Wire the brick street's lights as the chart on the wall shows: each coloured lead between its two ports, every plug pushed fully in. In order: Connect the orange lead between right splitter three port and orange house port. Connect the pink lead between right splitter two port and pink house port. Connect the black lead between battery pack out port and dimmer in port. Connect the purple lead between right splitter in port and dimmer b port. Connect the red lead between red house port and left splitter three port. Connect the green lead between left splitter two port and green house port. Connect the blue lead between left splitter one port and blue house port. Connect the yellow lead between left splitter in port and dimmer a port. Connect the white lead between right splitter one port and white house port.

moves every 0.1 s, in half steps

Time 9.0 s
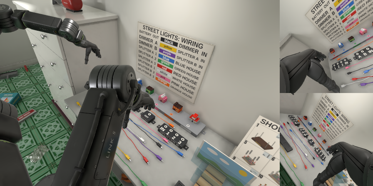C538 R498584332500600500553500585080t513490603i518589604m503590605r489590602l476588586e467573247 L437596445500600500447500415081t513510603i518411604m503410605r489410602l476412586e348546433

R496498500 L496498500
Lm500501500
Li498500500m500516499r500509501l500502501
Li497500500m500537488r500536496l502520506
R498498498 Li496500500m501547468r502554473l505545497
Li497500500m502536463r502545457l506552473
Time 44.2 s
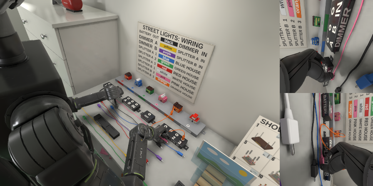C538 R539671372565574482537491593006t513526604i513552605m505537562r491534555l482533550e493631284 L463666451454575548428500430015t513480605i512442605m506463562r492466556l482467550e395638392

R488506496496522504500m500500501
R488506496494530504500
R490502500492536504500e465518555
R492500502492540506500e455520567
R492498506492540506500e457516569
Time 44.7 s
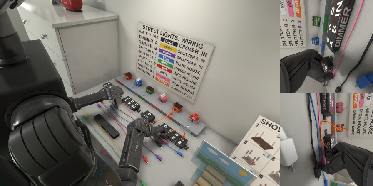C538 R537672371556575465556496582008t513525605i513554606m505536563r491534555l482533550e487634291 L463666451454575548429500430015t513480605i512442605m506463562r492466556l482467550e395638392

R492498508492536506500
R496498506494526504500
R498498504496518502500
hold
hold
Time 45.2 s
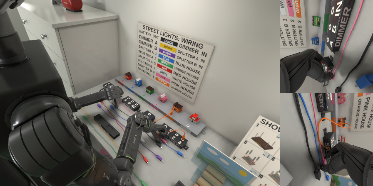C538 R536672372549575455568500573008t513525605i513554606m505536563r491534555l482533550e483635300 L463666451454575548429500430015t513480605i512442605m506463562r492466556l482467550e395638392

hold
hold
R500498498t500506500i501494500
hold
R502498498t500506500i501494500
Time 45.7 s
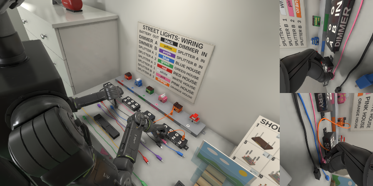C538 R536672372548575454569500573003t513528605i513551606m505536563r491534555l482533550e483635301 L463666451454575548429500430015t513480605i512442605m506463562r492466556l482467550e395638392

Rt500502499i500497499
R500498498t500508497i501491497m500500499r500500499l500500499
Rt501513496i502486496m500500497r500500497l500500498
Ri502487496l501500498
Rm500500497l501500498
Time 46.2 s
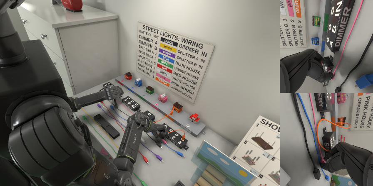C538 R536671372548575454569500573001t512529605i513549606m505537560r491534553l482533548e483635301 L463666451454575548429500430015t513480605i512442605m506463562r492466556l482467550e395638392

R500494498t501513496i502487495m500500497r500500498l501500498
R500488496r500500498
R506476488m500500497r500500498l500500498
R510468476e500502484
R519468462m500500497r500500498l500500498e499502470
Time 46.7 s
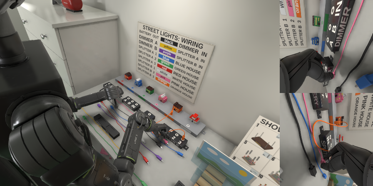C538 R537669370548575455569500573001t512529605i513548606m505537557r492534551l482533546e484635299 L463666451454575548429500430015t513480605i512442605m506463562r492466556l482467550e395638392

R525472450e491504464
R529480443e485506462
R529488443m500500498r500501498l500501499e477508466
R523492454e476508476
R515496468e480506486
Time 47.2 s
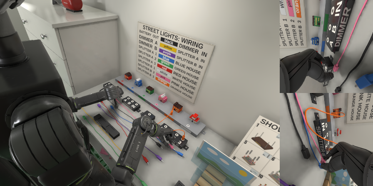C538 R543665360548575455569500573001t512529605i513548606m506537553r492535548l482534544e481636292 L463666451454575548429500430015t513480605i512442605m506463562r492466556l482467550e395638392

R508498480e486504494
hold
Rm500501499r500501499l500501499
R500500498
hold
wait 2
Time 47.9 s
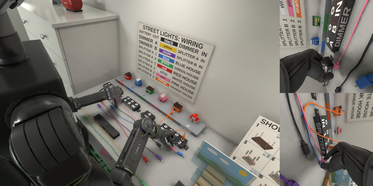C538 R543665358548575454569500573001t512529605i513548606m506538552r492535547l482535543e479637291 L463666451454575548429500430015t513480605i512442605m506463562r492466556l482467550e395638392

hold
L500504494500504498500
L502508490500506494500
L502514488500508492500
L502520490500508492500
L500522494
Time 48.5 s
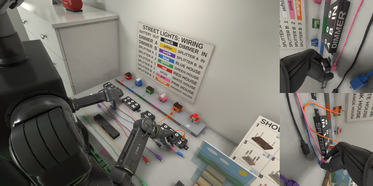C538 R543665358548575454569500573001t512529605i513548606m506538552r492535547l482535543e479637291 L464668450458576550426503433015t513480605i512442605m506463562r492466556l482467550e393638391

L500522496t500496500i501503500
L500518498t500493500i501505500
L500514498
Lt500494500i500505500
L498504500498500502500t500494499i500505500
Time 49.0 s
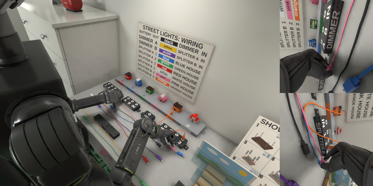C538 R544665358548575454569500573001t512529605i513548606m506538552r492535547l482535543e479637291 L464671450459576550425503434005t513473605i513447605m506463562r492466556l482467550e392638391

L500500500496500504500t500494499i500505500
L500498500496500504500t500497500i500501500
Lt500495498i501505498r500500499
L498500500498500502500t501491497i502510497m500500497r500500498l500500498
Lt501489496i502511496r500500497l501500498
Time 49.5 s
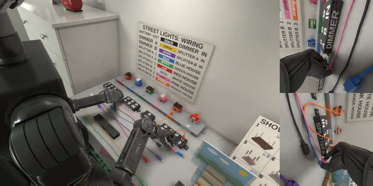C538 R544665358548575454569500573001t512529605i513548606m506538552r492535547l482535543e479637291 L464672450457576548425500434002t513470604i513449605m506463562r492466555l482467549e393638391

hold
Lm500500497r500500498l501500498
L500498498r500500498
Lm500500497r500500498l500500498
R498492498502502498500 L502490494500502494500
R498482498508504494500 L506482490500502488500m500500497r500500498l500500498
R498468498518508490500 L512466484498502478500
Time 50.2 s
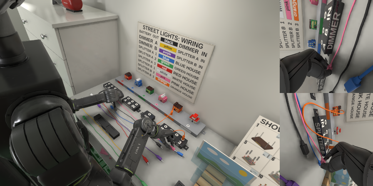C538 R543664358549575455569498572001t512529605i513548606m506538552r492535547l482535543e479637291 L465671449459578548425502434001t513470604i513450605m506463556r492467551l482467546e393638391

R496458498530512483500 L516454478495504470500
R496446498538516479500 L521440470493504464500m500499498r500499498l500499499
R496440498542516479500 L527432465491506462500
R496434498544516479500 L533426459489506462500
R496434498546516479500 L539424455487506464500
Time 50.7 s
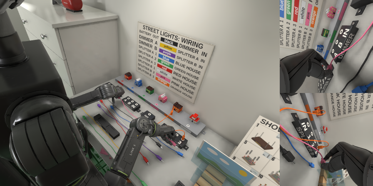C538 R543655358553578467574477564001t512529605i513548606m506538552r492535547l482535543e474638289 L469661444477586546425514436002t513470604i513450605m506462553r492466548l482466544e390638388

R494434498548516481500 L541424451487506464500t502490497r500499499l500499499
R496440498548514483500 L543426449485504464500
R498446500550514485500 L545432447483506464500e522504484
R500458506550512487500e484502496 L545440447481506464500
R506468512550512491500e506498494 L545454447479506464500
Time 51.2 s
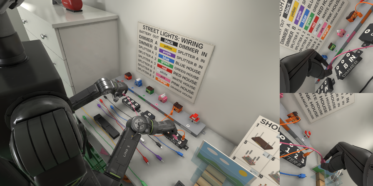C538 R543643359560579489575448541001t512529605i513548606m506538552r492535547l482535543e469639287 L480646433503593536428527436002t513470604i513450605m506462553r492465547l482465543e394639384

R512480518550512493500e518496496 L545464447475506466500r499499499
R520488524550512497500e532494499 L547478445473506466500e512500490
R525494530552512499500e530496509 L547486445473508468500e504500506
R529498533550512501500e528496517 L547494447471508469500e498500518
R531498535550512505500e532496521 L549498449469508471500e498498526
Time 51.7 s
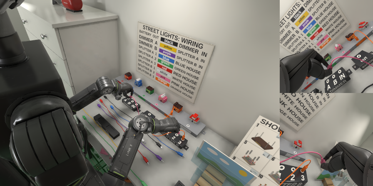C538 R547640365562578511576437515001t512529605i513548606m506538552r492535547l482535543e473638288 L490642422525595519432532434002t513470604i513450605m506462553r491464547l482465543e396639382

R531498535550512509500e534494525 L551502457467508471500e503498536
R531498535550514511500e540492525 L553506467465508473500e507496544
R531500533548516515500e531492533 L558512481464508475500e511494554
R529500533546516517500 L560516497464510477500e515490566
R527498530544518519500 L564524515464508479500e521486574
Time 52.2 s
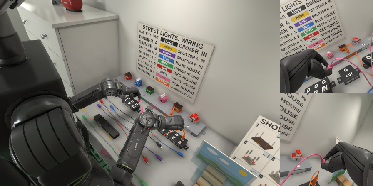C538 R553641373557576531582444486001t512529605i513548606m506538552r492535547l482535543e479637294 L502643416543590496434528431002t513470604i513450605m506462553r491464547l482465543e398638391

R522498526544518521500 L567528531464508481500
R516500520542520521500 L569532547464508483500
R510504514542522523500 L573536561464508485500
R506514508540522523500 L575536573464508487500
R502528502540524525500e481500530 L575536581462508489500
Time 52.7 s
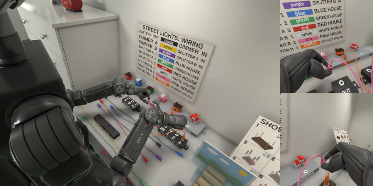C538 R557641378551573546585464461001t512529605i513548606m506538552r492535547l482535543e477637303 L517650423551581472432518429002t513470604i513450605m506462553r491464547l482465543e406635404

R498544500538524525500e492500516 L573532581462506491500
R498556498536526525500e496498510 L567528577464506491500
R498564496534526523500e492500512 L559524567466506493500
R498562496530524521500e488500516 L549518557470504495500
R498550496524520518500e492500512 L535512545478502496500
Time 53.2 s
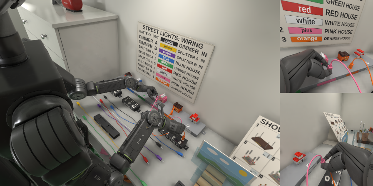C538 R557650378548569554581488443001t512529605i513548606m506538552r492535547l482535543e474637305 L529655435553570451429506430002t513470604i513450605m506462553r491464547l482465543e419626416

R498534498516514512500e502498506 L523506532484502498500
R498520498 L512502518
R498508498504504504500
hold
hold
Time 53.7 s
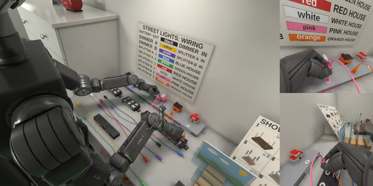C538 R556656378548567557577500436001t512529605i513548606m506538552r492535547l482535543e474637306 L533657440553564445428500431002t513470604i513450605m506462553r491464547l482465543e424623419

L500498498
hold
hold
hold
hold
R500500496 L500500496
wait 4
R494502496 L492500494
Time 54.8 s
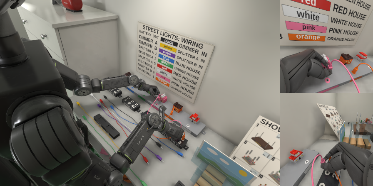C538 R557656378548567557577500436001t512529605i513548606m506538552r492535547l482535543e474637306 L533657440553564445428500431002t513470604i513450605m506462553r491464547l482465543e425623418

R488504492502500500500 L486504490500500502500
R484506490 L484508488
R484508490 L484510490500500504500
R488510492502500500500e500502488 L488510492
R494510496e510500486 L494510496
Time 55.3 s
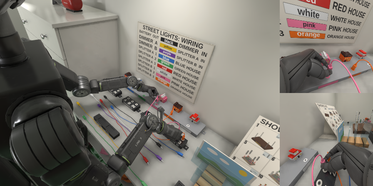C538 R554658377548567557577500436001t512529605i513548606m506538552r492535547l482535543e472637304 L531658439552565445428499431002t513470604i513450605m506462553r491464547l482465543e422624418

R498510498e518498486 L498512498
R498510498e518498488 L500512498
R498510498 L498510498
R500508498 L498508498
L498504498504500502500
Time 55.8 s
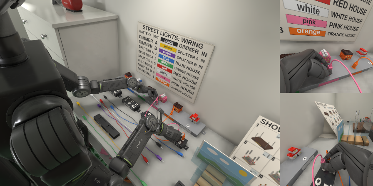C538 R554660376548566558577501436001t512529605i513548606m506538552r492535547l482535543e475637302 L531661439552565445428498431002t513470604i513450605m506462553r491464547l482465543e423624417

L500500498506500504500
hold
R498502498
hold
L498500498500500502500
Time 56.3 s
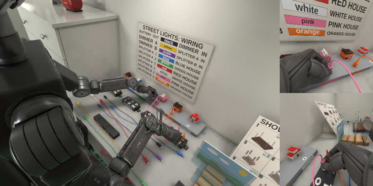C538 R554660376548566558577501436001t512529605i513548606m506538552r492535547l482535543e475637302 L531661439551567446428499431002t513470604i513450605m506462553r491464547l482465543e423624417

hold
hold
hold
R500502500t502516494i503484494m500500501 Lt501486495i502513495
R498506500t503526489i505475488r500500501l500500501 L498504498t502477490i504522490m500501501r500500501l500500501
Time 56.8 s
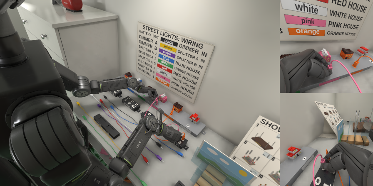C538 R554660376548566558577501436001t512529605i513548606m506538552r492535547l482535543e475637302 L531661439550568446428498431002t513470604i514450605m506462553r491464547l482465543e423624417

R498508500t505533483i507469481 L498506496t504469484i506529484
R498512500i506468481r500501500 L498510496
R498514500l500500499 L498512496t504470484m500499499r500499499l500500499
R498516500m500500499 L498514496i506529484
R498514500e508498498 L500514496
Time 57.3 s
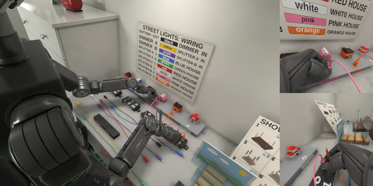C538 R554661376548566558577501436000t512530605i514547606m506538553r492536547l481535543e475637302 L531662439551568446428499431000t513468604i513450605m506462553r491464547l481465543e423624417

R500514500e514498494 L500514496
R500514500e518498492 L500512498
R500514500e518498492 L500512498
R500516500 L500514496
R500516502 L500516496
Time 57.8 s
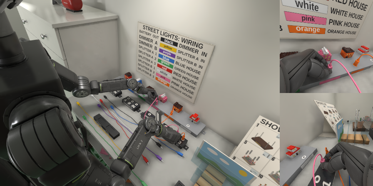C538 R554662376548566558577500436000t514530605i514548606m506538552r492536547l481535543e478637300 L531663439551567447428499430000t514468604i514450605m506462553r491463547l481465543e424624417

R500518502
R500518502 L500518496
R502516502 L500520496
R500514500
hold
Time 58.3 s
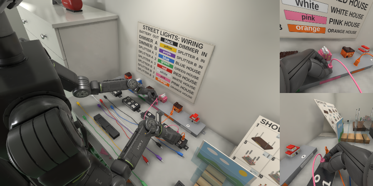C538 R554663376548566558577500436000t514530605i514548606m506538552r492536547l481535543e478637300 L531664439551567447428499430000t515468604i514450605m506462553r491463547l481465543e424624417

hold
R500514502 L500516496t501472485
hold
R500516502 L500518496
L498518496
R500516500 L498518498
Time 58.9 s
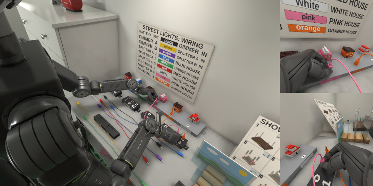C538 R554664376548565558577500436000t514530605i514548606m506538552r492536547l481535543e478637300 L531664439551567447428499430000t516468604i514450605m506462553r491463547l481465543e424624417

Lt501471484
R502516500 L500518498
L502518498
L502518496
R502516502
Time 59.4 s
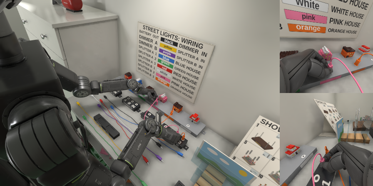C538 R554664376548565558577500436000t515530605i514548606m506538552r492536547l481535543e478637300 L531665439551567447428500430000t517468604i514450605m506462553r491463547l481465543e425624417

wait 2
R500508500500500500500 L500508496500500502500t500477489i504523489
R500500500t501524489i504477488m500500502r500499501l501500501 L498500498500500500500t499492497i501508497
R500496500t499508496i501493496m500498505r500499503l501498505 L498496498t500501500i500499500
R500494500t498495499i499506499m500499506r500497506l500499505 L500492498t500501500i500499500
R500488498t499494500i499508500r500498507l500498506 L500486496500500502500t500501500i500498500
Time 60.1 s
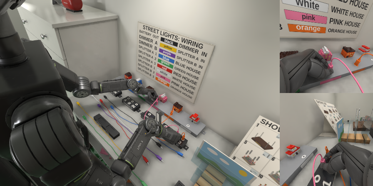C538 R554663376548565558577500436002t514528604i514549605m506536557r492535550l482534546e477637300 L531664439551567447428499430003t518470604i514448605m506462553r491463547l481465543e423624417

R500482498498500502500t498494500i498508500m500500503 L500480494t500502500i500498500
R500484498t499496501 L498482494500500502500t500503500i500497500
Rt500499500m500500502
Lt498504500i500499500m500501503r500500501l500500501
Rt500504500i500499500m499500503 Lt495498500i499502500m499502510r500503509l501502508
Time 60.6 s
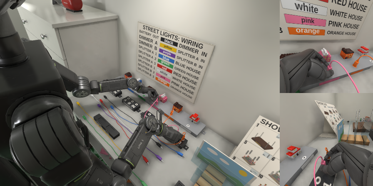C538 R554661376548566558577501436011t513523604i512557605m506537561r492534555l482533550e478637300 L531662439550568447428498430008t517474604i513445605m506463554r491464547l481465543e423624417

Rt500505500i500496500 Lt495496500i499504500
Lt497496500i500504500
Rt500504500i500496500 Lt499496500i500505500
Rt500499500i500496500 Lt500496500i500501500
Rt500499500i500496500 Lt501495498i501506498l500500499
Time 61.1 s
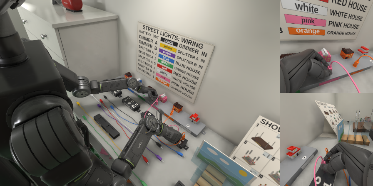C538 R554661376548566558577500436005t512527605i513551605m505536563r492534555l482533550e478637300 L531662439550568447428499430002t513470605i513448606m505464562r491466556l482467550e423624417

Ri500496500 L500500498t502483493i503518493m500500498r500500498l500500498
Ri500496500 Lt503473486i505528485m500500497
Ri500495500 Lt504471485i506529484r500500497l501500498
Rt501507498i501495498m500500499 Lt504471485i506529484m500500497l501499498
Rt502519493i503484492m501500498r500501498l501501498 Lr500500498
Rt503529487i505474485m501500497r500500497 Lm500500497r500500498l500500498
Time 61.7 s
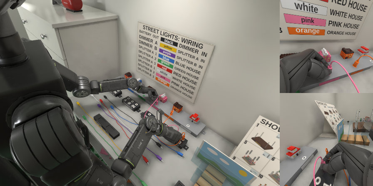C538 R554661376548566558577500436002t513527604i513547605m505537562r492534555l482533550e478637300 L531662439550568447428498430000t513468604i514450605m505464559r491466552l482466547e423624417

Rt504530485i506472483 Lr500500498l500500498
Ri506473484m500500497r500500498l500500498
Rt504529486m500500497r500500498l500500498 Lm500500497r500500498l500499498
R498500498r500500498 L498502498
R496504500m500500497r500500498l500500498 L496504496
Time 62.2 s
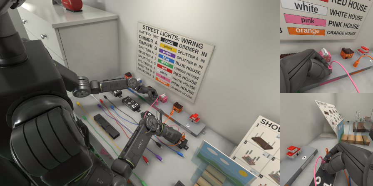C538 R554661376548566558577500436000t513529604i514547605m506537558r492534551l482533546e478637300 L531662439550568447428498430000t513468604i513450605m505463555r492467550l482466545e423624417

R496508500 L496508496m500499498r500499498l500499498
R496512500m500500497r500500498l500500498 L496512496
R498512500 L498514496
R498514500 L498514496
R498514500m500501498r499501499l500501499 L500516496r500499499
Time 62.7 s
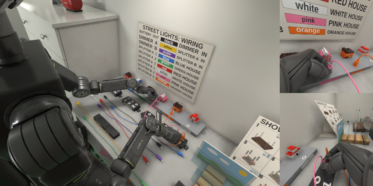C538 R554662376548566558577500436000t514529604i514547605m506537554r492534549l482533544e478637301 L531662439551568447428499430000t514468604i514450605m505462553r492466548l482465543e423624417

R498516500 L500516496
R500518502 L500518496
R500518502 L500518496
R500520502500500502500r500501499l500501499 L500520496
R500522502
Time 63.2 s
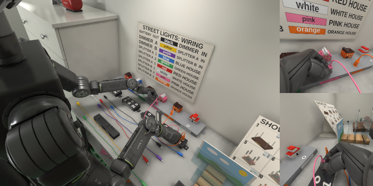C538 R554662376549565558577500436001t515529604i514547605m506538553r491535548l482535543e478637301 L530663439551567447428500430000t515468604i514450605m505462553r492465547l482465543e424624417

L500522494
R500524502 L500524494
hold
hold
hold
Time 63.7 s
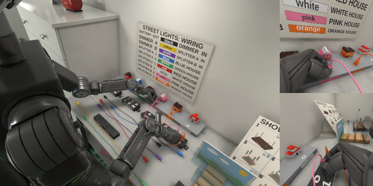C538 R554663376549565558577500436000t517530603i514547605m506538553r491535547l482535543e477637300 L530664439552567447428500430000t516468604i514450605m505462553r492465547l482465543e424624417

R500510500500500502500t500522490i504478489r500501500 L500506496500500502500t501478489i504523489r500499500
R500500500500500500500t499508497i501492497 L498500498500500500500t500492497i501508497
R500498500t500499500i500501500r500499500 L498498498t500501500i500499500r500501500
R500498500t500499500i500501500r500499500 L498496498t500501500r500501500
Rt500498500i500501500 Lt500502500i500499500
